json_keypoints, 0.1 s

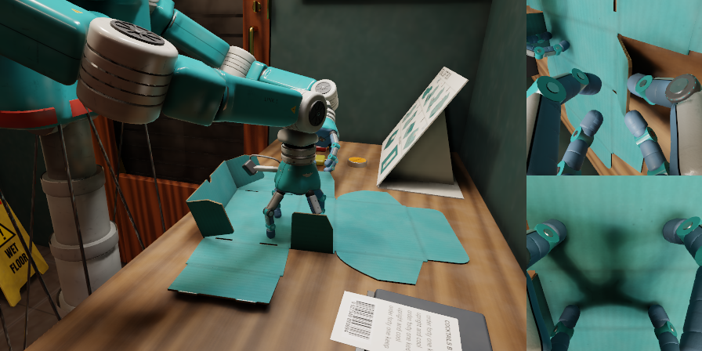R 502 -49 14, 1 0 -100, 70 72 1, 95, tips 0 -55 123, 55 0 122, 0 54 123, -55 0 123. L 532 177 57, 3 -76 -65, -72 43 -55, 33, tips 0 23 123, 23 0 123, 0 -23 123, -22 0 122. Base. Camera 563 -654 340, -19 92 -35, 98 20 1
{"right": {"points": [501.5, -49.8, 134.3, 462.0, -90.6, 13.9, 542.7, -8.0, 14.8], "thumb": [0.0, -54.6, 122.7], "index": [55.0, 0.0, 122.5], "middle": [0.0, 54.3, 123.0], "ring": [-54.6, 0.0, 122.7]}, "left": {"points": [528.1, 268.3, 134.8, 513.2, 188.1, 42.8, 551.1, 165.3, 71.8], "thumb": [0.0, 23.3, 123.3], "index": [22.8, 0.0, 123.1], "middle": [0.0, -23.0, 123.3], "ring": [-21.8, 0.0, 121.9]}, "base": [0.0, 0.0, 0.000]}

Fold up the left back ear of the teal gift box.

{"right": {"points": [501.5, -50.5, 121.5, 460.8, -91.4, 1.5, 541.4, -8.5, 1.6], "thumb": [0.0, -54.6, 123.0], "index": [61.4, 0.0, 123.1], "middle": [0.0, 54.3, 123.1], "ring": [-58.8, 0.0, 123.8]}, "left": {"points": [529.5, 250.5, 140.9, 512.5, 170.7, 49.0, 550.4, 147.2, 77.7], "thumb": [0.0, 23.2, 123.3], "index": [22.4, 0.0, 122.6], "middle": [0.0, -22.9, 123.3], "ring": [-20.6, 0.0, 123.5]}, "base": [0.1, 0.0, 0.000]}
